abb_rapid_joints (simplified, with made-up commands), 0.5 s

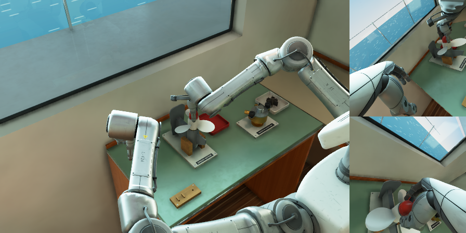R joints 122 24 -103 92 94 -86 128, 659 59 216, 0 0 -100, 75 -66 0, 42, tips 14 21 134, 25 80 135, 7 80 135, -11 44 71. L joints 119 99 -102 117 103 -57 21, 582 398 301, 0 0 -100, -94 35 0, 59, tips 12 -13 134, 26 -89 136, 7 -89 136, -11 -44 71. Torso joints 664. Camera -140 721 1123, 61 -43 -66, -59 -80 -2
T_ROB_R: MoveAbsJ [122.2,23.8,-102.9,92.0,93.6,-85.5,127.9], v10, fine, tool0;
T_ROB_R: g_MoveTo 42.4;
T_ROB_R: Set_thumb [13.8,21.3,134.1];
T_ROB_R: Set_index [25.3,79.8,135.4];
T_ROB_R: Set_middle [7.1,80.1,134.8];
T_ROB_R: Set_ring [-10.9,43.6,71.2];
T_ROB_L: MoveAbsJ [119.3,99.3,-102.3,117.3,102.6,-57.4,21.2], v10, fine, tool0;
T_ROB_L: g_MoveTo 59.2;
T_ROB_L: Set_thumb [12.5,-13.4,134.2];
T_ROB_L: Set_index [25.5,-88.7,135.7];
T_ROB_L: Set_middle [7.0,-88.9,135.6];
T_ROB_L: Set_ring [-10.8,-43.7,71.0];
Set_torso [663.6];

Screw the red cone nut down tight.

T_ROB_R: MoveAbsJ [122.2,23.8,-102.9,92.0,93.7,-85.5,128.0], v10, fine, tool0;
T_ROB_R: g_MoveTo 15.1;
T_ROB_R: Set_thumb [15.2,37.9,131.6];
T_ROB_R: Set_index [25.3,67.6,134.0];
T_ROB_R: Set_middle [6.6,70.0,133.8];
T_ROB_R: Set_ring [-10.9,43.6,69.7];
T_ROB_L: MoveAbsJ [119.3,99.2,-102.3,117.4,102.6,-57.4,21.2], v10, fine, tool0;
T_ROB_L: g_MoveTo 59.3;
T_ROB_L: Set_thumb [12.0,-13.5,134.1];
T_ROB_L: Set_index [25.5,-88.9,135.7];
T_ROB_L: Set_middle [7.0,-89.1,135.7];
T_ROB_L: Set_ring [-10.8,-43.7,70.5];
